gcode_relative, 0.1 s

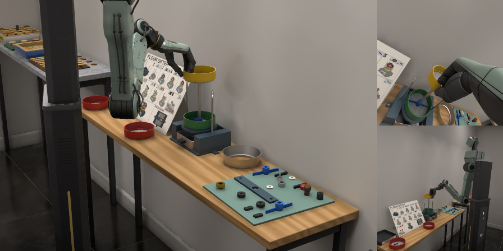R 354 335 312, 28 3 -96, 95 15 28, 0, tips 20 48 148, 27 66 150, 5 62 148, -16 65 145. Base. Camera -81 -2009 966, 18 92 -35, 98 -19 0

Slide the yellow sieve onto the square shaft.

G91 G1 X0.0 Y1.0 Z-4.1 A0.1 B0.5 C0.0 S0.0
